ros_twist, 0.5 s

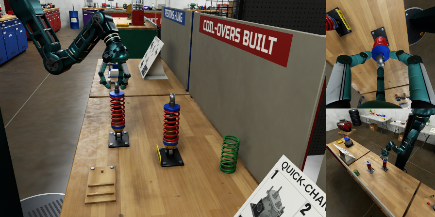R 309 -334 250, 0 0 -100, -18 98 0, 48, tips 0 -33 152, 28 16 153, -28 16 152. Base. Camera -209 -1233 566, 60 71 -38, 77 -64 3

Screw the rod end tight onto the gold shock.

twist: {linear: {x: -0.001, y: -0.002, z: -0.001}, angular: {x: 0.00, y: 0.00, z: 0.00}}
gripper: {position: 0.040}
thumb: {thumb_x: 0.000, thumb_y: 0.010, thumb_z: 0.000}
index: {index_x: -0.008, index_y: -0.004, index_z: 0.001}
middle: {middle_x: 0.008, middle_y: -0.003, middle_z: 0.000}
cmd_vel: {linear: {x: 0.000, y: 0.000}, angular: {z: 0.000}}
